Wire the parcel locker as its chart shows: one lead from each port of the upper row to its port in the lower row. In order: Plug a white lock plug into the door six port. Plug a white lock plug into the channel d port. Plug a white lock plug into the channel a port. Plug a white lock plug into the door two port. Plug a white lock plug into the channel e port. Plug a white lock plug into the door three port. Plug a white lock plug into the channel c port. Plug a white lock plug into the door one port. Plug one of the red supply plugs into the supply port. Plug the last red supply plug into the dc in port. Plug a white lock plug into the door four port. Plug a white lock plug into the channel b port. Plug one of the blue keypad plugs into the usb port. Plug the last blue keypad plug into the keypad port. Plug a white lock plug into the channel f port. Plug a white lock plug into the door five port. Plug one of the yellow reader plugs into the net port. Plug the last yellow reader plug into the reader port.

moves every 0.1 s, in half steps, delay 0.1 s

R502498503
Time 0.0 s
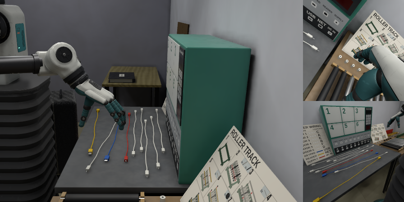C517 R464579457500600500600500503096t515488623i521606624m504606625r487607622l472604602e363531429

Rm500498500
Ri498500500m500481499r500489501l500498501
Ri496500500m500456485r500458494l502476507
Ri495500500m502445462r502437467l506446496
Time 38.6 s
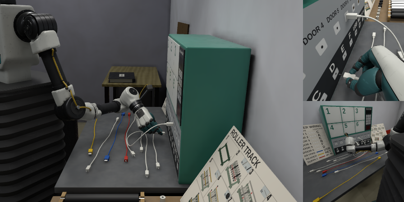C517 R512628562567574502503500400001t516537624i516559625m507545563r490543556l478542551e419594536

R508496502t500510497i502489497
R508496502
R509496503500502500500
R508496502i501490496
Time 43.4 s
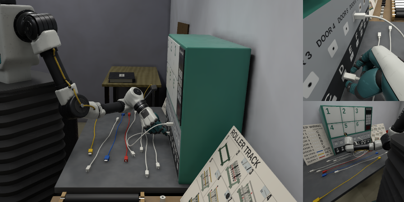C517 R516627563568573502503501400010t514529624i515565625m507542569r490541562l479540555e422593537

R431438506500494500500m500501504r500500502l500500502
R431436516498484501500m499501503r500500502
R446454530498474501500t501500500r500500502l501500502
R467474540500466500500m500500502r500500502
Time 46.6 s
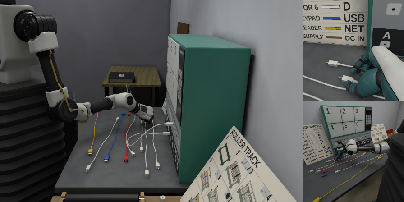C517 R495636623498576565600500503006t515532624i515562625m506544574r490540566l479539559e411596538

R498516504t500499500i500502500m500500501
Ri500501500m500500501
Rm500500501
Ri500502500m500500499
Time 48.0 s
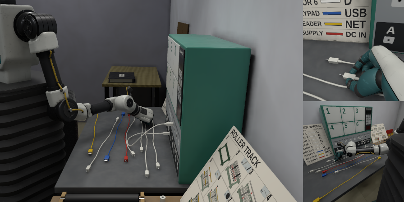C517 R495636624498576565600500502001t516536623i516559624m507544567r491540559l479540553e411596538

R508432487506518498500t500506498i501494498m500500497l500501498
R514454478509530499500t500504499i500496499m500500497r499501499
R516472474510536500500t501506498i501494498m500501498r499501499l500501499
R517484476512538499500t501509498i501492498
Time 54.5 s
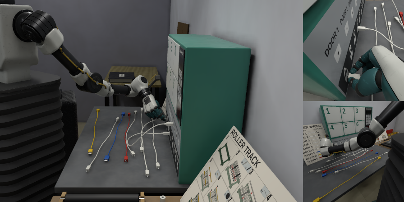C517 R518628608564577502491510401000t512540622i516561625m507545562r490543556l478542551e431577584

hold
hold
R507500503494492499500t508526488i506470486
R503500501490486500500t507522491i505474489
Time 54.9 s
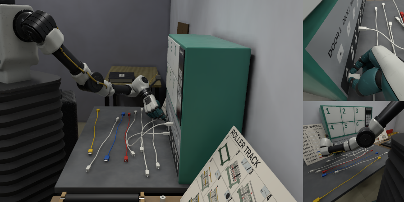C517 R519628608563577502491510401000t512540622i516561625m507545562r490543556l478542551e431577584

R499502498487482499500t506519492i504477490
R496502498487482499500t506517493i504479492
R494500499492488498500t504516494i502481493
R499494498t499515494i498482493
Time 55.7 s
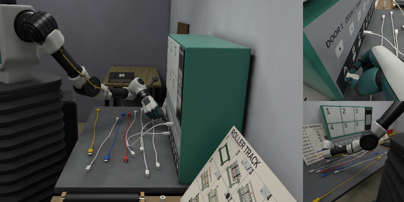C517 R518628608563577503504501400000t516538623i517560625m507545562r490543556l478542551e427581581

Rt501511496i501489496
Rt500504499i500496499
Rt500499500i501501500
Rt500497500i501503500
Rt500496500i501504500
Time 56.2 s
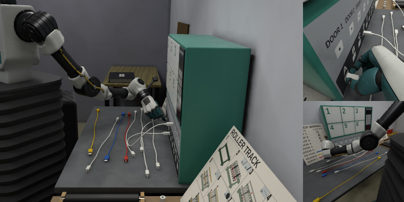C517 R517628608563577503504501400003t516536624i517562625m507545562r490543556l478542551e427581581

Ri500503500
Rt500496500i499500500m500499502r500499501l500499501
Rt500496500i499500500m500498506r500499502
R493492500i499500500m500499508r500498506l501498505
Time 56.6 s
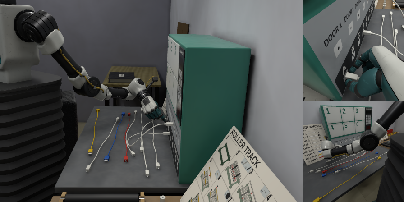C517 R517629608563577503504501400008t516532624i517564625m507545563r490543556l478541551e427581581

R473470499t500498500i499501500m499499507r500499504l501499504
R447446498500498500500i499501500m499500506r500499506l501498504
R437432493499492503500m500499503r500499505l501500504
R437434485497484507500t499499500m500500502
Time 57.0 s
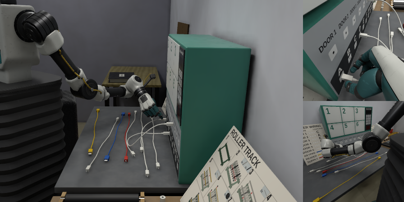C517 R511622608563578504505501400010t515529624i516565625m506543572r490541563l479539556e419586577

R450446481498476511500m500501502l500500502
R465462478497470514500t500499501r500500501l500500501
R477470477496466515500l500500501
R480474478494464516500
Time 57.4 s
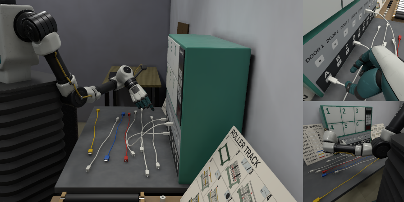C517 R501612604554583514523501403012t515528624i516565625m506544574r490540566l479539559e412592568

R481476479494464516500
R482476478491466516500
R485478479490466514500
R485478479490464514500
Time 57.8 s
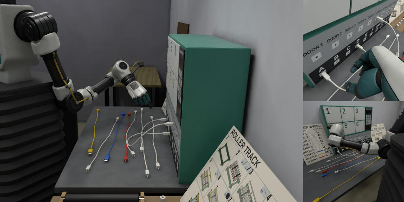C517 R497608600540589521547500412012t515528625i516565625m506544574r490540566l479539560e411594560

R485480479490466514500
R485480481490466514500
R486480480489466512500
R486482480486464512500
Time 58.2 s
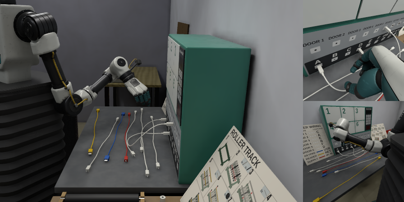C517 R494604595525594523568500427012t515528625i516565625m506544574r490540566l479539560e413595552

R488482482486466512500
R489482481486466512500
R489484481485466510500
R492484481484466509500
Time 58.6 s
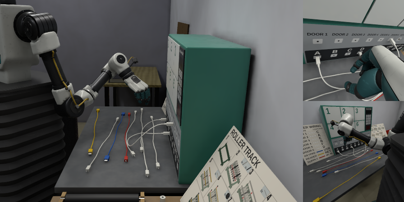C517 R491602591511598518584500446012t515528625i516565625m506544574r490540566l479539560e417595545

R492484481481466508500
R494484480481466508500
R494484480481468508500
R495486479480468506500
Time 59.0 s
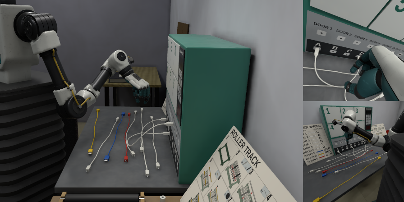C517 R490599586502600507595500468012t515528625i516565625m506544574r490540566l479539560e421593538

R498488480479468505500
R500488478478468503500
R501490477477470501500
R503492476474470501500
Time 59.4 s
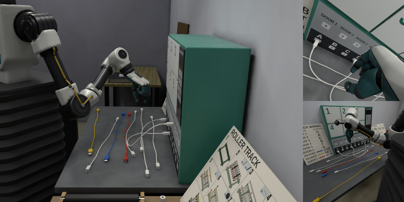C517 R490597581499600492600500491012t515528625i516565625m506544574r490540566l479539560e425591532

R507492475473472499500
R510494476473472499500
R513496474472472498500
R518500473472474495500
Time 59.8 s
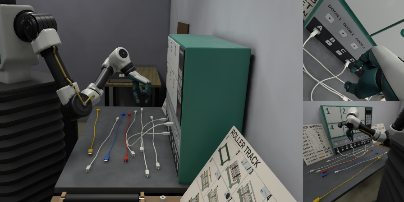C517 R492596575503596473599501512012t515528625i516565625m506544574r490540566l479539560e428589527

R520500472471476493500
R520502472470476492500
R521502471470476492500
R520502469472476490500
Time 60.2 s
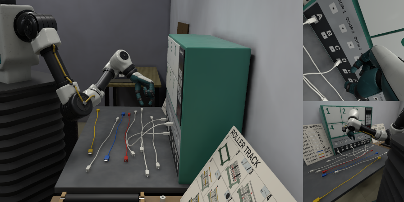C517 R497596568514588454596500529012t515528625i516565625m506544574r490540566l479539560e428587521

R520502469472476488500
R520502472474476487500
R510500483483486493500
R502498496493494497500
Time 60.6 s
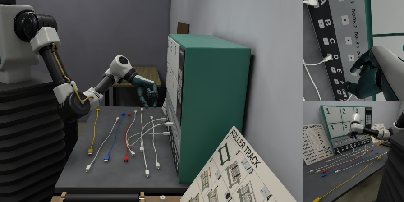C517 R502597561529576442589500545012t515528625i516565625m506544574r490540566l479539560e428585514

R499498503
hold
B500500499
B500500491
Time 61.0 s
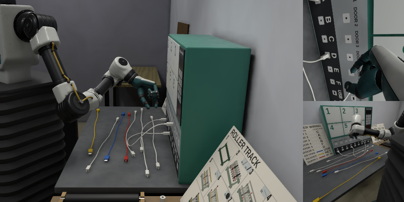C517 R502597560530575441589500546012t515528625i516565625m506544574r490540566l479539560e428584513

B500500476
B500500459
B500500446
B500500436
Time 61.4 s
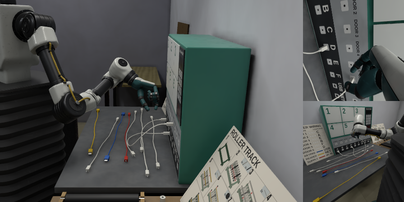C517 R501597548525575439593500538012t515528625i516565625m506544574r490540566l479539560e421585506

B500500430
B500500430
B500500435
B500500443
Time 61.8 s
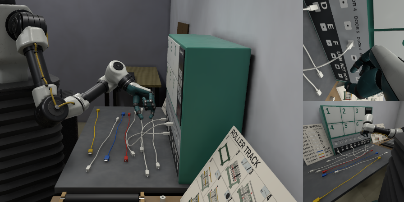C517 R494597519512575436598500519012t515528625i516565625m506544574r490540566l479539560e408584494

B500500457
B500500474
B500500490
hold
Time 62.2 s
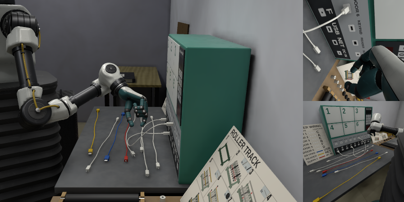C517 R488597504505576435600500508012t515528625i516565625m506544574r490540566l479539560e401584489

hold
hold
hold
R509526492500502500500t500501500
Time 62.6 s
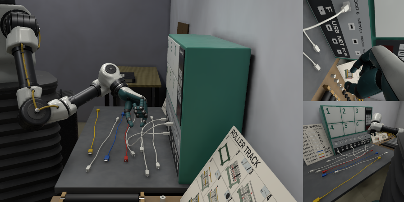C517 R488597505505575435600500508012t515528625i516565625m506544574r490540566l479539560e401584490

R521558481
R530582477500502500500
R534588479
R535590483501502497500
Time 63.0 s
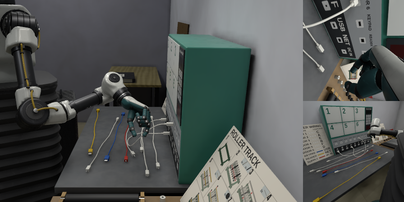C517 R493610500504575434600501506011t515529625i516565625m506544574r490540566l479539560e399586491

R533588487
R522580492
R509564499
R501538502
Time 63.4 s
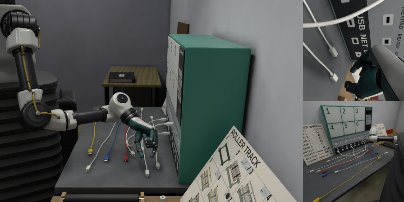C517 R498628498503575434600500505011t515529625i516565625m506544574r490540566l479539560e399589497

R499512503
hold
hold
R498510487
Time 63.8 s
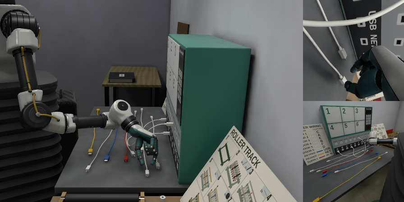C517 R498632498504576435600500506011t515529625i516565625m506544574r490540566l479539560e398589498

R498524472
R499530477
R499528488500498500500
R499516498
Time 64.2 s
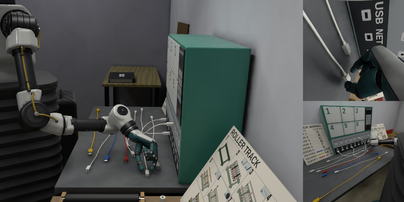C517 R498637493504576435600500506011t515529625i516565625m506544574r490540566l479539560e398589496

hold
hold
Rt501499500i500499500
Rt501505500i500496500
hold
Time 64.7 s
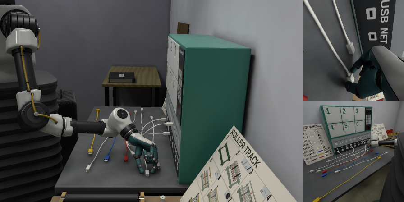C517 R498638493505575434600499507010t514529625i515565625m506544574r490540566l479539560e398589496

Rt501506500i500495500
Rt501506500i501495500
Rt501506500i501494500
Rt501506500i501493500
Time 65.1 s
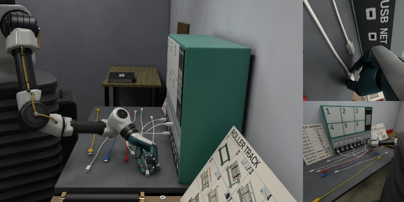C517 R498638493505575434600499507003t514535625i515562626m506544574r490540566l479539560e398589496

Rt501503499i501496499
Rt501507497i501492497m500500499r500500499l500500499
Rt501511495i502488495m500500497r500500497l501500497
Rt501512495i502486495
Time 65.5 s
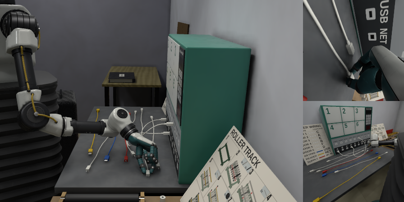C517 R498638493505575435600499507001t515537625i515561626m506544574r490540566l478539559e398589496

Ri502487496m500500497r500500497l501501497
Rt501511497m500500497r500500497l501500498
Rm500500497l500500498
Rm500500497r500500497l500500498
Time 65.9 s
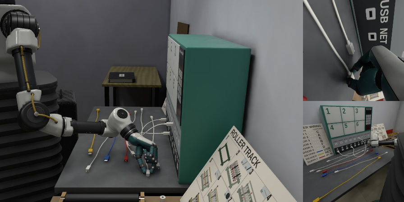C517 R498638493505575434600499507000t514538624i515561626m506544570r490540562l479540555e398589496

hold
R497496502t502513496i503485495m500500497r500501497l500501498
R493468505501498502500t502517494i503481493m500500497l500501498
R484436509501494502500t502515495i503483494m500500497r500501498l500501498
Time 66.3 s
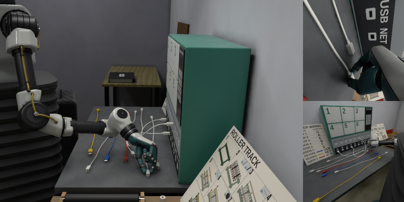C517 R498637493505576435600500507000t515538624i516560626m506545567r490541559l479540553e397588495

R460434520503482501500t502514495i502485495m500500497r500501498
R432452532504470499500t502512496i502487496m500500497l500501499
R418472537507464500500t502514495i502485495r499501499
R416480541507462500500t502515494i503483494r499501499
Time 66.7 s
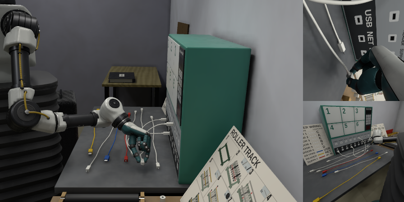C517 R489626498515577438598499522000t515537624i515560626m507545563r490542557l478541551e387582481

R418486540508462502500t502517493i503482493
R421490540508462502500t502518493i503481492r500501499
R424492541508462502500
R426494544507462503500
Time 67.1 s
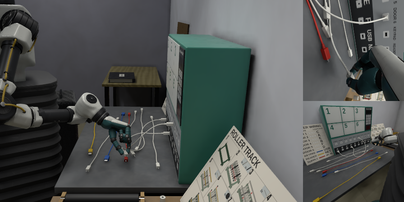C517 R473624506530580449588497547000t515538624i516560625m507545563r490543556l478542551e375570468

R431494548508462504500
R436496551508462504500
R443496554508462504500
R448496558506462505500
